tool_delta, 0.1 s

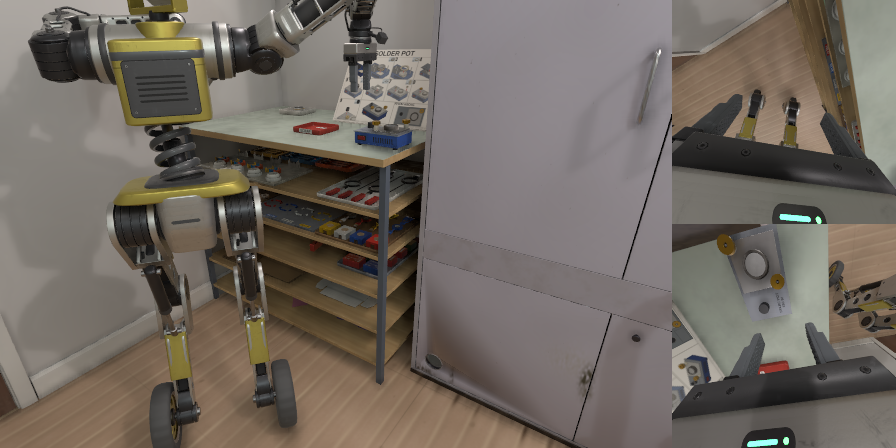R 70 131 1295, -1 100 0, -58 -1 -81, 58. L -483 153 1369, 0 100 0, 97 0 26, 110. Base. Camera 1156, -1 41 91, 100 3 0

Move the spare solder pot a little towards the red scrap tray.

R526491515500500551500 L500500500 B500500500
